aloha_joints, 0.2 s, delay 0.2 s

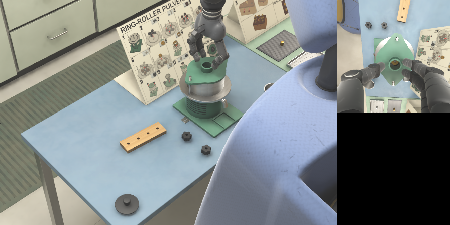R joints 104 49 -116 110 -72 3 141, 712 -318 236, 1 0 -100, 99 15 1, 44, tips 0 -34 176, 15 32 178, -15 32 178. Torso joints 821. Base. Camera -312 582 1360, 57 -41 -71, -58 -82 1
[1.818, 0.852, -2.031, 1.924, -1.261, 0.045, 2.466, 0.29, 0.000, -0.034, 0.176, 0.015, 0.032, 0.178, -0.015, 0.032, 0.178, 0.821, 0.000, 0.000, 0.000]

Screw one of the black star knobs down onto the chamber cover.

[1.859, 0.820, -2.063, 1.978, -1.235, 0.060, 2.110, 0.28, 0.000, -0.034, 0.177, 0.015, 0.032, 0.178, -0.015, 0.032, 0.179, 0.819, 0.000, 0.000, 0.000]
